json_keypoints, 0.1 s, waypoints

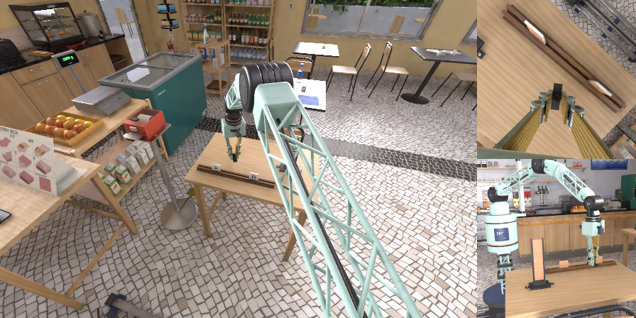R 909 529 79, 0 0 -100, -52 85 0, 22. Base. Camera 59 235 880, 70 22 -68, 30 -95 0
{"arm": {"points": [909.2, 529.1, 199.3, 920.1, 511.1, 79.3, 898.1, 546.9, 79.3]}, "base": [0.0, 0.0, 0.000]}

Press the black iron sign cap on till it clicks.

{"arm": {"points": [915.2, 510.1, 219.3, 921.1, 501.6, 99.3, 909.1, 518.2, 99.3]}, "base": [-0.1, -0.5, 0.000]}
